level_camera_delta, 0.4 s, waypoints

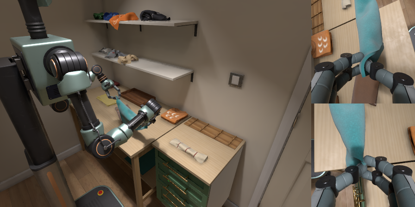R -70 625 892, -20 81 56, 76 -23 61, 0, tips 0 -2 142, 12 8 146, -12 2 143. L -285 542 1096, 54 82 -17, -78 42 -46, 0, tips 0 7 143, 12 -6 145, -12 -6 145. Base. Camera 816, -1 48 88, 100 3 0

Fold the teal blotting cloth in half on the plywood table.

R495458488492495490500t500517490i500483492m500489494 L493516502486483508500t500481489i500515492m500515492
